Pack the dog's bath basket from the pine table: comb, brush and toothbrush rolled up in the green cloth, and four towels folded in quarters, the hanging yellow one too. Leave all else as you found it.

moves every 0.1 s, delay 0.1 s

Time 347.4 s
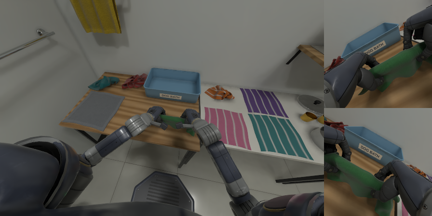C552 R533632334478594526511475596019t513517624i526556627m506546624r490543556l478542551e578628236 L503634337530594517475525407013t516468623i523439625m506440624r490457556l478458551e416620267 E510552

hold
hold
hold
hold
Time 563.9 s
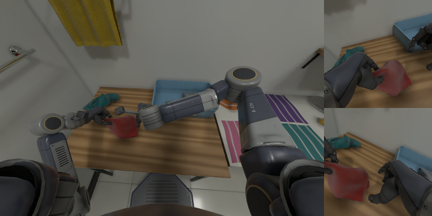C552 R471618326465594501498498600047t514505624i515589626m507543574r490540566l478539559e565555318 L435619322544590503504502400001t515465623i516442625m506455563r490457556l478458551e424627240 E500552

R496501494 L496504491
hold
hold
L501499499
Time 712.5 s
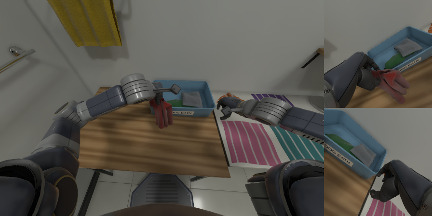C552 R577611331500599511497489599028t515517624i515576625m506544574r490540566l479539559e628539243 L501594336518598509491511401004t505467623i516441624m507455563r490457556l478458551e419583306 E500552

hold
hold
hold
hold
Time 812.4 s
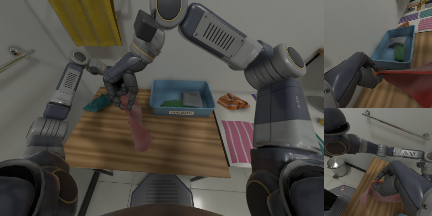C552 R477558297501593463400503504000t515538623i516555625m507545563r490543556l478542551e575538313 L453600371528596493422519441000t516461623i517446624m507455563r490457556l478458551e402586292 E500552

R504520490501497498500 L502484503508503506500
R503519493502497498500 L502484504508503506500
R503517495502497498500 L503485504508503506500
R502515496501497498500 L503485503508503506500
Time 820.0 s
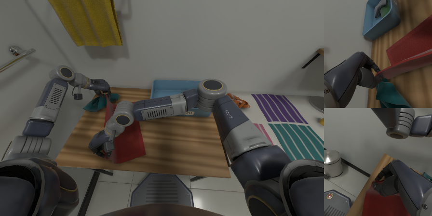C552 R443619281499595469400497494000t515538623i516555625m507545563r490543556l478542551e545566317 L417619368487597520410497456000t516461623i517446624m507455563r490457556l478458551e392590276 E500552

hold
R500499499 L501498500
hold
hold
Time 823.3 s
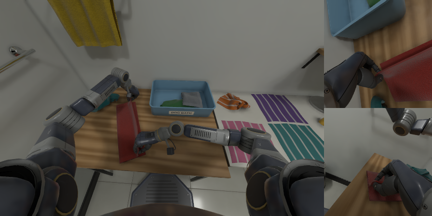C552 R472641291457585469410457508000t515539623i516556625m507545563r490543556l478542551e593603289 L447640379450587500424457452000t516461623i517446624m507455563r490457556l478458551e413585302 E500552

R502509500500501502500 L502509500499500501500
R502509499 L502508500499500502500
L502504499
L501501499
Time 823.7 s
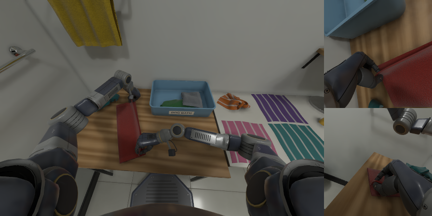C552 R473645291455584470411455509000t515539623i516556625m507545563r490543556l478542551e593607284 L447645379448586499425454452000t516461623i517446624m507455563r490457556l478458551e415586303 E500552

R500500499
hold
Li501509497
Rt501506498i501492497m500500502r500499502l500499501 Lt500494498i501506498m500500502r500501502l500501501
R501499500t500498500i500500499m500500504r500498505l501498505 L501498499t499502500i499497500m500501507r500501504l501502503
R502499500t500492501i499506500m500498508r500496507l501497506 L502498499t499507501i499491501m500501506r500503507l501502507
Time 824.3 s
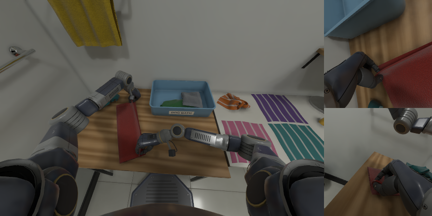C552 R474645291455584470411456509000t515539623i516556625m507545563r490543556l478542551e593607284 L448645379448585499425454452000t516461623i516446624m507455563r490457556l478458551e416586303 E500552

R502498500t500491502i499506501m499499508r500498507l501499505 L502498500t499507501m500501508r500502507l500501504
R502498499t500489501i499510501 L502498500t500511501i499489501r500501505
R503497500t500494500i499505500r500501503l500500502 L503497500t500505500i499495500l500500502
R506496500501500499500t500495500i500505500m500500502r500500502l500500502 L506495500501500499500t500506500i499495500m499500502r500500502
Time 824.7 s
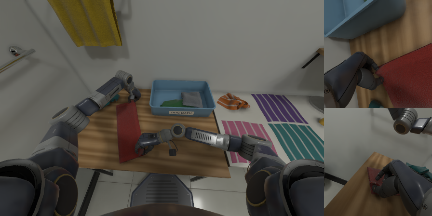C552 R474645291455584470411456509008t515530625i515563625m506543572r490540564l479539557e594607284 L448645379448585499425454452007t515469624i516437625m507457573r490460564l478460557e416586303 E500552

R508494501501499498500 L508493501501500497500i500497500
R510492502500499497500t500497500i500503500 L510491502501500497500t500503500i500497500l501500501
R511489502500499497500t500497500i499503500 L512490502501501498500t500503500i500497500
R510489502500499497500 L510489502502501498500
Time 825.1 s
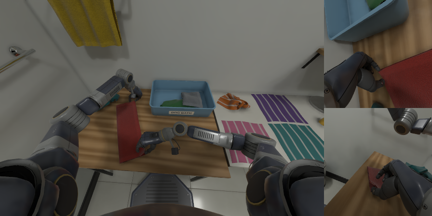C552 R478642292458585470410458508015t515525624i515568625m506543574r490540566l478539559e596604285 L452642380451587500424457451015t515475624i515432625m506457575r490460566l479461559e417586304 E500552

R507489502500500497500t500497500i500504500e505486509 L507488501502500497500t500504500i500496500l500500501e498495502
R504489504499504496500i500503500e505483512 L501488498500494494500
R501489506498509496500t500497500i500503500e505479513 L496488495499489492500t500504500i500496500
R499489508497512496500t500497500i500503500 L493487492499487491500
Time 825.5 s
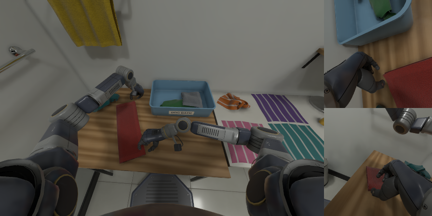C552 R481638294461587470408463510021t515522624i515572625m506543574r490540566l478539559e599597289 L455637381456590500423462449021t515478624i515428625m506457575r490460566l479461560e416584304 E500552

R498487509497513496500t500496500i500503500 L491487487499486491500t500504500i499496500
R498487511497512495500t501496500i500504500 L489487484499486491500t500504500
R498487513497512495500t501496500 L488487481499486492500t500504500i500496500
R497487515497513496500t500496500i500504500 L487487479499486492500t500504500i500497500
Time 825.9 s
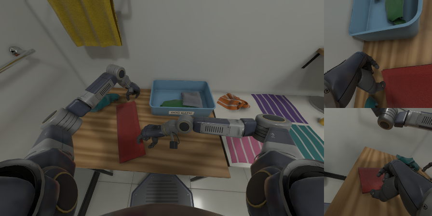C552 R480633298462589473409470528027t515518624i515576625m506543574r490540566l478539559e600585296 L451632376469595491431471434027t515482624i515424625m506457575r490460566l479461560e409586299 E500552

R497488515497512496500t500496500 L486488478498486491500t500504500i500496500
R497490515497512496500t500496500i500504500 L487490477498486491500t500504500i500496500
R497492515497513496500t500497500i500503500 L488492477499487491500e485510477
R497494515497513495500t500496500i500504500 L490494478499487491500t500504500i500496500
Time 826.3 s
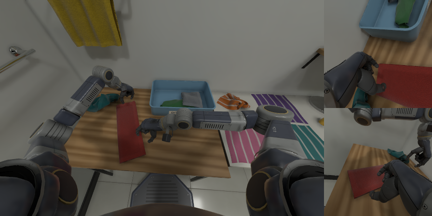C552 R479628306464590476414477546033t515513624i515580625m506543574r490540566l478539559e598580300 L446627366484598485443478421034t514487624i515419625m506457575r490460566l479461560e402591289 E500552

R497495515498512495500i500503500 L492496479499486492500
R496498515498512497500t500496500i500504500 L494498480500486493500t501504500i500496500
R496500514497513499500t500497500i500503500e492510501 L495500480501486493500
R495501513497512499500t500496500i500504500 L495501480502486493500t500504500i500497500
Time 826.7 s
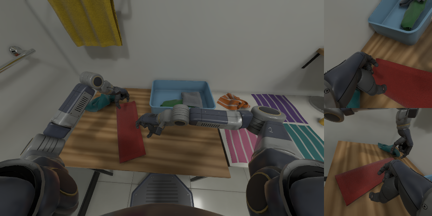C552 R478626313465591479423484562039t515509624i515584625m506543574r490540566l478539559e595584301 L443626357500599483458485410040t515491624i515415625m506457575r490460566l479461560e398597278 E500552

R494501514498512499500t500496500i500503500 L496502480503485493500i500497500
R492503513498512499500t500496500i500504500 L496503480503485493500t500504500i500496500
R492504514498512499500t500496500i500504500 L497503480503486493500
R491504514498512499500t500497500 L497504480503486493500t500504500i500497500e510520469
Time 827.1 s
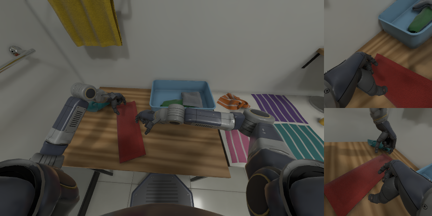C552 R475627319463591482436489576046t515505624i515589625m506543574r490540566l478539559e590589302 L441627349515598489478492403046t515495624i515411625m506457575r490460566l479461560e399607265 E500552

R490505514498512499500t500496500i500504500 L497506479503486493500i500497500
R488506514498512499500 L497507478502486494500t500504500i500496500
R488508514497512499500t500496500i500504500 L498508478502485494500t500503500
R488509514497511499500t500497500e478504505 L498510478503485493500t500504500i500497500
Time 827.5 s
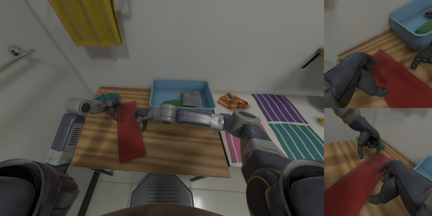C552 R470629326461591486450492587053t515500624i515594625m506543574r490540566l478539559e582594303 L440629341527596498499498400052t515499624i515407625m506457575r490460566l479461560e406617250 E500552

R488509514498511499500t500496500i500504500e479503505 L499510479503486493500t500504500i500497500
R490507510499509499500i500502500 L500508484502490495500i500497500
R493506507499506499500 L501506489501493497500t500502500e537513489
R495505506500505500500 L500504492501495498500e549513498
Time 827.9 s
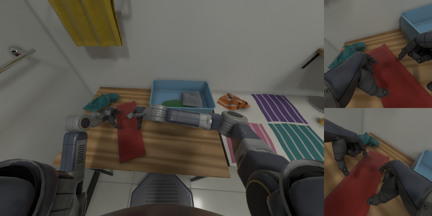C552 R465633332461591488465497593060t515496624i515598625m506543574r490540566l478539559e573596305 L440633333536593508520501402059t515504624i515403625m506457575r490460566l479461560e425627236 E500552

R496504505500505500500 L499503493502495499500e573513510
R496504504499504500500 L500505491501495498500e588506520
R497503503499503500500 L503505491499496498500e562499517
Le522498507
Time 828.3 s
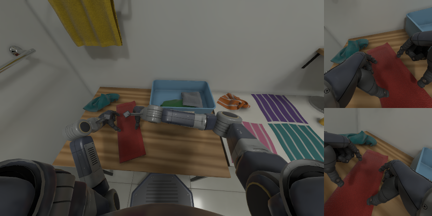C552 R462636335460591490471498596060t515495624i515598625m506543574r490540566l478539559e569597306 L439635330538592514528503404060t515505624i515402625m506457575r490460566l479461560e455631240 E500552

hold
hold
R500507499t500502500i500498500 L500507499t500497500i500502500
R500514499t500504501i500496501r500500499 L500514499t500495501i500504501m500500499r500500499l500500499e517496501
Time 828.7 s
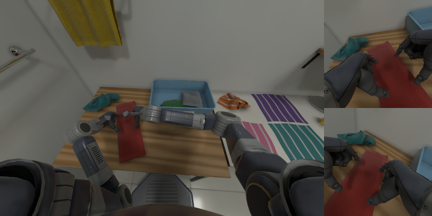C552 R462636335460591490472499596060t515495624i515598625m506543574r490540566l478539559e568597306 L440636329538592513530502404061t515505624i515402625m506457575r490460566l479461560e461631241 E500552

R501516498t500503500i500497500r500501500 L501515499t500496500i500503500r500499500l500501500e514497498
R500514498t500502500i500498500 L501514498500501500500t500496501i500503501r500500499e510497498
R500511499t500506501i500494501m500500498r500500498l500500499 L500512498t500493501i500507501m500500498r500500498l500500498e507498498
R500509499t500503500i500497500m500501500r500499500l500500501 L500510498t500500499i500501500m500500501r500500501l501500500e504499498
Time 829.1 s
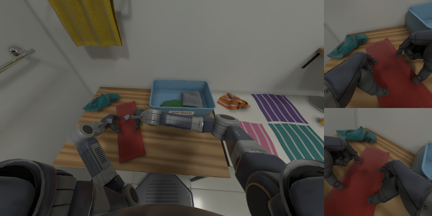C552 R461643335460591490472499596055t515499625i515594626m506543574r490541566l478539559e568600303 L440642329538591513529502404054t515500625i515406626m506457574r490460566l479461560e468629241 E500552

R500508499m500501500l501500500 L500508499t500497500i500502500m501500500r499500500e501500498
R501506499t500498499i500503499m500500501r500500501l501500501 L501506499t500492500i500506500m501500497r500499498l500499498e499500497
R501504499t500500499i500500499 L500504499t500501500i500497499m500500501r500500501l500500501
R500503499t500507500i500493500m500499498r500501498l500500499 L500503499t500496500i500501500m500500501r501500500l500499500
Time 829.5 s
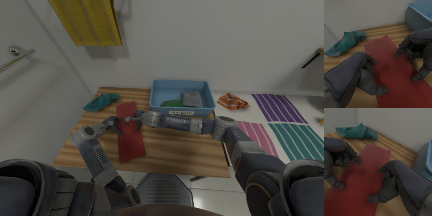C552 R461646335460591490472499596050t515502625i515591626m506544574r490540566l479539559e568601302 L440646329539591513529501404047t515495625i515411626m507457573r490460565l479461559e470629240 E500552

R500502499t500514500i501485500m500500497r500500497l500500497 Lt500491500i501507500m500500498r500500498l500500498
Rt500513500i501488500m500500497r500500497 Lt500488499i501511500l501500497
Rt499508500i500493500m500500497r500500497l501500497 Lt500491500i501508500r500500497l501500497
Rt499506499i500495499m500500497r500500497 Lt499493499i500505499m500500497r500500497l501499498
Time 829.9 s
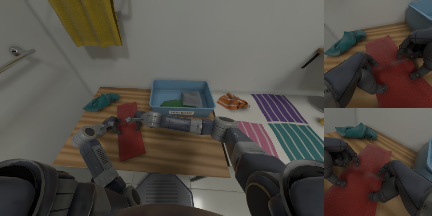C552 R461647335460591490472499596036t517511625i516580626m506544571r490540563l479539557e567601303 L439647329538591513529502404037t516488625i516416626m507457571r490459563l479461557e470629240 E500552

Ri500497500m500500497r500500497l500500498 Lt499495499i500504499m500500497l500500498
R500501500500499499500t499503500r500501498l500501499 Lm500500497r500499497l500500498
Rt498502500i499498500r500501500 Lt499497500r499499499l500500499
R500501499500500500500m500500501r500501501l500500501 Li499501500m500500501r499499500l500500501
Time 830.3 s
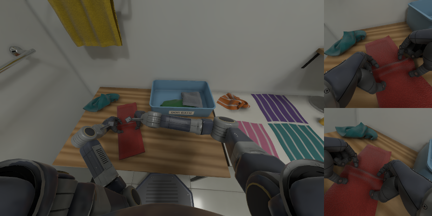C552 R461647335461591489472499596030t517516624i516577625m506544568r490540560l479540555e567601303 L440647329538591513529502404028t516482624i516421625m507457567r490459560l479460554e470629240 E500552

Rm500500502 Lr500500502
Rt499498500i500502500m500500503r500500502l500500502 Lt499502500i499498500m500500503l500500502e495501497
Ri500503500m500500504l501499502 Lt499504500i500498500m500500504r500500503l501501502
Rt499491500i500510500m500500505r500500502l501499503 Lt499511500i500492500m500500505r500499503l501501503
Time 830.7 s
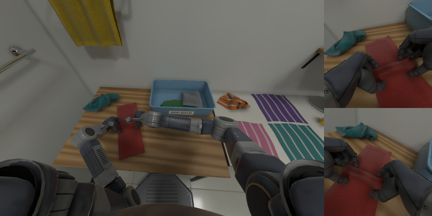C552 R461647335460591489472499596029t516516624i515577625m506544570r490541561l479540556e567601303 L439647329538591513529501404028t516482624i515421625m507457569r490459561l479460555e469629240 E500552

Rt499496500i500505500r499500502 Lt499506500i500497500m500500504r500500503
Rt498493500i500507500l500500502 Lt499508500i500495500l500500502
Rt498497500i500502500r500500502 Lt499504500i500499500
Lr500501501l500500501
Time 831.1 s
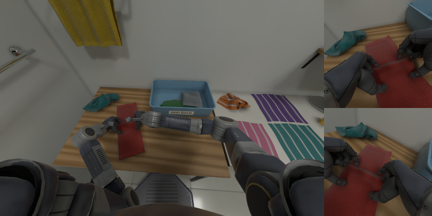C552 R461647335460591489472499596038t516511624i515584625m506544574r490541564l479539559e567601303 L439647329538591513529501404038t516489624i515416625m507457574r490459565l479461559e469629239 E500552

Rt498501500i499497500 Lt499498500i500503500
Rt499506500i500495500m500500499 Lt499493500i500505500
Rt499512499i500489499m500500497r500500498l500500498 Lt500488499i501511499m500500497r500500498l500499498
Rt500517499i501485499r500500497l501500497 Lt500484499i501514499r500500497l501500497
Rt500515498i501486498m500500497 Lt500485498i501514498m500500497l501500497
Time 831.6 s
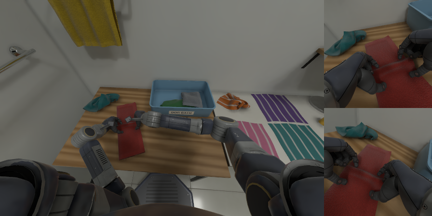C552 R461647335460591489472499596028t516517624i515577625m506544573r490541564l479539558e567601303 L439647329538591513529501404028t516483624i516423625m507457572r490460564l479461558e469629240 E500552

Rt500513498i501488498m500500497r500500497l501501497 Lt500487498i501511498m500500497r500500497l501499498
Rm500500497r500500497 Lm500500497r500500497l500500498
Rt499504500i500497500m500500497l500500498 Lt499497500i499502500m500500497l500500498
R501500499501501500500t499501501i500500501r500500498l500500498 Li499500501m500500498r500500498l500500498
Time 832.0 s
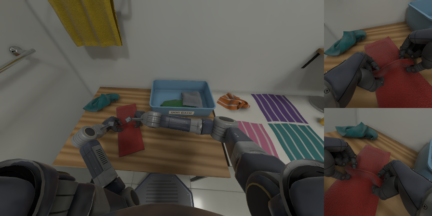C552 R461647335460591489472499596009t517530622i516565623m506544569r490541560l479540555e567601303 L440647329538591513529501404008t517469622i517436623m507457569r490460561l479461555e469629239 E500552

Rt498498501i499502501m501500500r499500500l501500500 Lt499502501i499498501m499500500r499500500l500499500
Rt498496501i499505501m500500507r500500506l500499506 Lt499505502i499494502m500500507r499500506l500500506
R500501500t498492501i499505501m500500506r500500504l500499504 Lt498508502i499495502m500500504r500500504l500501504
Rt498496501i499501501m499500505r500500505l500500504 L500500499501499500500t498504501i499499501m500499505r500500505l500501504
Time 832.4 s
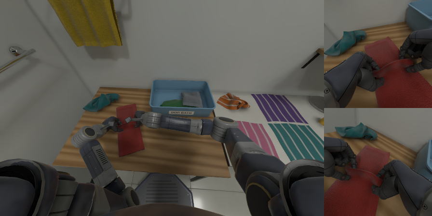C552 R461647335460591490473498596012t517529624i516568624m507543572r490540563l479539557e567602302 L440647329538591513529502404012t516472624i515432625m506457571r490460563l479461557e469629240 E500552

Rt499503500i500497500m500500501r500500502 Lt499496499i500505499r500500501l500500501
Rt500510498i501492498m500500497r500500499l500501499 Lt500489498i501510498m500500499r500499498l500499499
Rt500515497i502487497r500500497l500500497 Lt501485496i502514496m500500497r500500497l501499497
Ri501489497m500500497 Lt500487497r500500497
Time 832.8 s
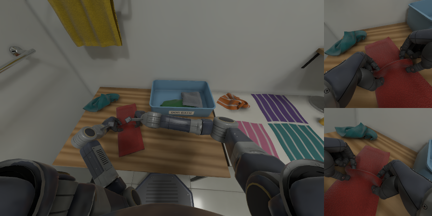C552 R461647335460591490473498596007t517531623i516565624m506543572r490540564l479539558e567602302 L440647329538591514529502404006t516468623i516437624m506456572r490459564l478460558e470629240 E500552

Ri501492498m500500497r500500497l501501498 Li501508498m500500497r500500497l501499498
Rt499508498i500492498m500500497r500500497l501501498 Lm500500497l500500498
Rt500509497i501492498m500500497l501501498 Lt500492498i501508498m500500497r500500497l500500498
Ri501491498m500500497r500500497l500500498 Lt500491497i501509497m500500497l500500498
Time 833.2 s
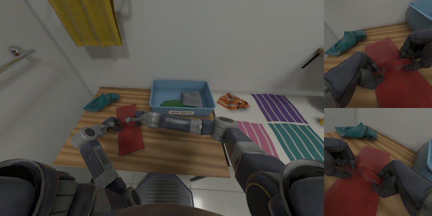C552 R461647335460591490473498596002t517536623i516561624m506543568r491540561l479540555e567602302 L440647329538591514529502404000t517464623i516440624m506456568r490460561l479460555e470629240 E500552

Rt500510497m500500497l500500498 Lm500500497r500499497l500499498
Ri501491497m500500497r499501497l500500498 Lt500491497m500500497l500499498
R501501499501500500500i501490497m500501498l500501498 Lm500500497r500499498l500499498
Rm500501498 Lm500499498r500499498l500499498
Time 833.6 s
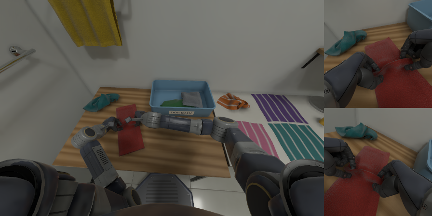C552 R461647335460591491473498596001t517537623i516561624m507543564r490541558l479540553e567602302 L440647329538591514529502404000t517463623i516440624m507456565r490459557l478459552e470629240 E500552

Rm500501499r500501499l500501499
Rm500501499 Lm500499499r499499499
Rt499510497r500502499 Lr499499500
hold
Rt500510497 Lr500499500
hold
Ri502489497 Lt500491497
hold
Rt500510497
Ri501489496
Rt500511496
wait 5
R501497500 L500497499
R501494500 L500493499
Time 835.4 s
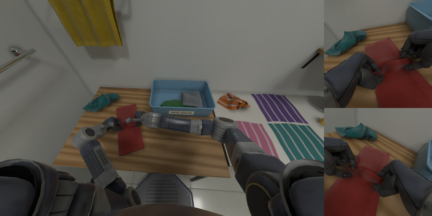C552 R461647335460591491472497596001t517537623i516560625m507545563r490543556l478542551e568602302 L440647329538591514529502404000t517463623i516440624m507455563r490457556l478458551e470629240 E500552

R500491500 L501490499501500501500
R500488499 L501488499e490502497
R501486498 L501487499e484503496
R501485499501501500500 L500485499e483503498
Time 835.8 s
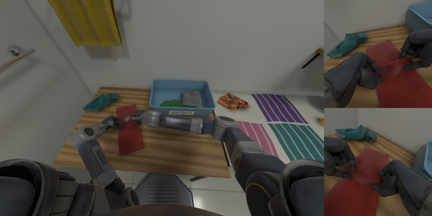C552 R461643335460591491473498596000t517538623i516560624m507545563r490543556l478542551e567601303 L440643329538592515530503405000t517463623i516440624m507455563r490457556l478458551e468629239 E500552

R501483500502502501500 L500483499502499500500e487502499
R501480499503502501500t500510497 L501481499503499500500e489502500
R502478499503502501500 L502478499503500501500e486502501
R502476498503502501500 L501475500503500501500
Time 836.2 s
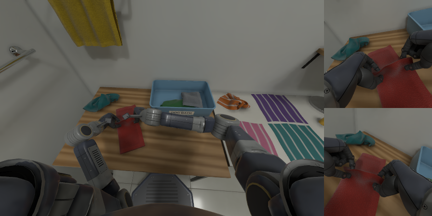C552 R462636335459591494475495597000t516538623i516560624m507545563r490543556l478542551e568599304 L440636329537591517530505405000t517463623i516440624m507455563r490457556l478458551e462630238 E500552

R502474499503502501500e500490506 L502474500503500501500
R502473499503503501500e499489507 L502474500503500501500
R503473499503503501500e499491506 L503474500503500501500
R504474499503502501500e499492505 L504474500503500500500
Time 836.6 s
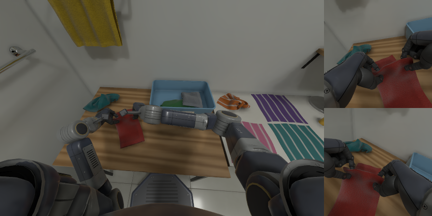C552 R462625335458591500479490597000t516538623i516560625m507545563r490543556l478542551e568595306 L440625329536591521530510405000t517463623i516440624m507455563r490457556l478458551e452631239 E500552

R505474498503503500500e499492505 L505473500503501500500
R507473498503504500500e499490506 L505473500503502500500
R509472497502504500500e500489506 L508472500503502500500
R511472497502504501500e502489505 L511472500502502501500
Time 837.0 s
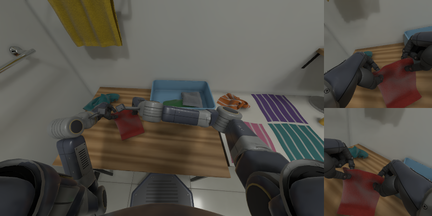C552 R465614335457590506483486598000t516538623i516561625m507545563r490543556l478542551e567591309 L442613330536590524529514405000t517462623i516440624m507455563r490457556l478458551e436630242 E500552

R513473497502505501500 L513473500502503501500
R515476497502505500500 L514476500502503500500e464484518
R516481497502504500500 L515480500502503500500e472486516
R518486496502504500500 L517486500502503500500e484490515
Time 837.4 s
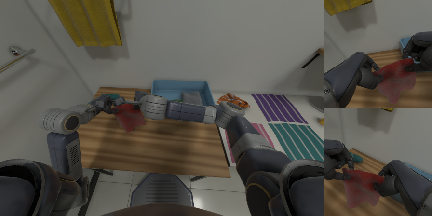C552 R470602334457590511490483598000t516539623i516561625m507545563r490543556l478542551e568587311 L448602330536590526525517405000t517462623i516440624m507455563r490457556l478458551e419624249 E500552

R521491497502504500500 L520491500502503500500e492494515
R525494498501504500500 L524494500501504500500
R529496497500504500500 L529495501500504500500
R533496497500504500500e526503490 L533496502500504500500
